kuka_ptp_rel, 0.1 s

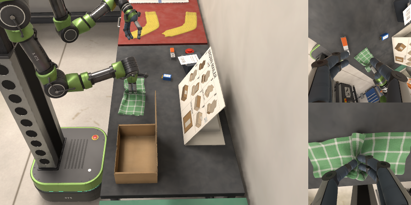R joints -20 4 93 37 -82 109, 464 -10 42, 0 0 -100, 0 -100 0, 0, tips 0 -13 145, 12 4 146, -12 3 146. L joints 33 -2 116 62 -94 129, 465 288 191, 15 -40 -91, 74 -56 37, 50, tips 0 34 146, 12 -33 146, -12 -33 147. Torso joints 696. Base. Camera 583 -1199 1151, -1 70 -71, 100 0 -1

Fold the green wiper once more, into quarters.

R: PTP_REL {A1 -1.49, A2 1.15, A3 1.99, A4 -0.54, A5 -1.68, A6 3.03}
L: GRIP(50.0)
